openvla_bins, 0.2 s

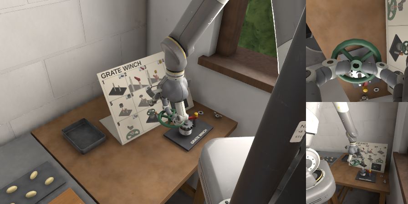R 68 56 897, -2 80 60, -44 -54 72, 18, tips 0 -23 158, 30 108 170, 0 18 160, -30 95 176. Base. Camera 726, 2 -80 -60

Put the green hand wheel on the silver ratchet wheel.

149 116 138 127 151 146 6 128 128 128 128 128 128 128 128 128 128 128 128 128 128 128
